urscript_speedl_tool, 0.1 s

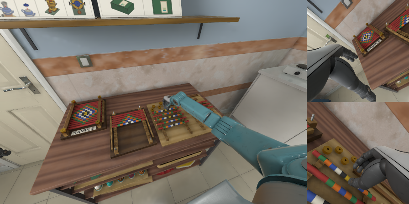R 99 565 598, -4 99 14, -29 -14 95, 27, tips 15 26 125, 23 68 125, 6 68 125. L -430 326 87, 0 100 0, 37 0 -93, 96, tips 15 12 123, 21 -106 124, 4 -106 125. Base. Head -22 41. Camera 1431, 0 65 76, 100 0 0

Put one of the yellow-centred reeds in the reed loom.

speedl(in_tool([0.001, -0.018, 0.089, 0.05, -0.02, -0.05]), a=5) # right
rq_move(210) # right
set_thumb([-0.001, 0.025, 0.000]) # right
set_index([0.000, -0.049, 0.000]) # right
set_middle([0.000, -0.049, 0.000]) # right
speedl(in_tool([0.000, 0.000, 0.000, 0.00, 0.00, 0.00]), a=5) # left
rq_move(0) # left
set_thumb([0.000, 0.000, 0.000]) # left
set_index([0.000, 0.000, 0.000]) # left
set_middle([0.000, 0.000, 0.000]) # left
set_base([0.000, 0.000, 0.00])
set_head([0.00, 0.00])
